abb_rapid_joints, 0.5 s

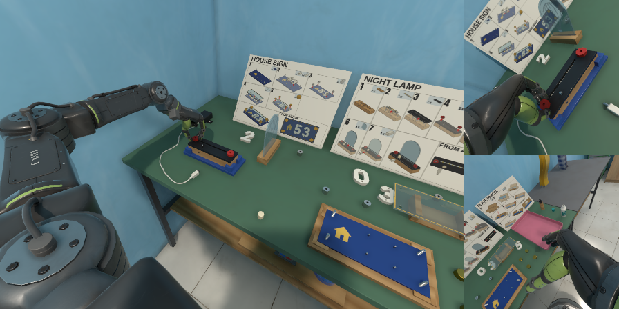R joints 77 115 -36 138 -82 76 -65, 323 -363 1107, 55 52 -65, 47 -84 -27, 96, tips 15 -12 123, 21 106 124, 4 106 125, -13 107 122, -28 104 102. L joints 82 83 -89 75 110 -50 -34, 481 550 849, 1 2 -100, -95 30 0, 16, tips 16 -29 124, 25 -60 125, 7 -60 125, -10 -42 56, -22 -41 51. Torso joints 329. Base. Head 39 41. Camera 86 53 1306, 58 47 -66, 63 -78 0
T_ROB_R: MoveAbsJ [77.4,114.6,-36.2,138.0,-82.3,75.6,-65.1], vmax, fine, tool0;
T_ROB_R: g_MoveTo 96.0;
T_ROB_R: Set_thumb [14.9,-12.0,123.1];
T_ROB_R: Set_index [21.1,105.6,124.2];
T_ROB_R: Set_middle [3.9,106.3,125.3];
T_ROB_R: Set_ring [-12.6,106.7,121.6];
T_ROB_R: Set_little [-28.2,104.4,102.2];
T_ROB_L: MoveAbsJ [82.1,82.7,-88.9,74.6,109.7,-50.4,-34.0], vmax, fine, tool0;
T_ROB_L: g_MoveTo 16.2;
T_ROB_L: Set_thumb [16.1,-28.8,124.1];
T_ROB_L: Set_index [24.6,-60.1,125.4];
T_ROB_L: Set_middle [6.7,-59.8,124.9];
T_ROB_L: Set_ring [-9.7,-41.6,56.4];
T_ROB_L: Set_little [-22.0,-41.4,51.1];
Set_torso [329.3];
Set_base [0.0,0.0,0.0];
Set_head [38.8,41.3];

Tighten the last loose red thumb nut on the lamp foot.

T_ROB_R: MoveAbsJ [77.6,114.6,-36.4,138.1,-82.4,75.6,-65.0], vmax, fine, tool0;
T_ROB_L: MoveAbsJ [82.8,67.8,-88.3,43.2,129.1,-80.2,-86.8], vmax, fine, tool0;
T_ROB_L: g_MoveTo 1.5;
T_ROB_L: Set_thumb [15.2,-34.9,123.1];
T_ROB_L: Set_index [23.7,-56.2,124.4];
T_ROB_L: Set_middle [6.8,-55.9,123.9];
T_ROB_L: Set_ring [-10.7,-43.5,55.5];
T_ROB_L: Set_little [-21.7,-41.5,50.9];
Set_base [-0.1,0.2,0.0];
